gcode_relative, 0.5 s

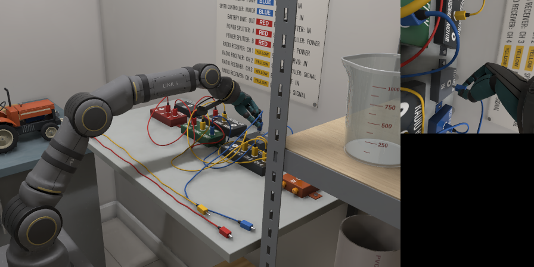R 674 -69 69, 33 -59 -74, 88 48 0, 2, tips 13 29 104, 13 48 105, 6 38 52. Base. Camera -134 -864 511, 56 73 -39, 80 -61 0

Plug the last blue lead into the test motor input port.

G91 G1 X1.7 Y1.3 Z-4.5 A-0.5 B-0.1 C0.4 S0.0
M100 (thumb) -0.7 -8.7 3.0
M100 (index) -1.1 7.8 3.7
M100 (middle) 0.0 -1.0 1.2
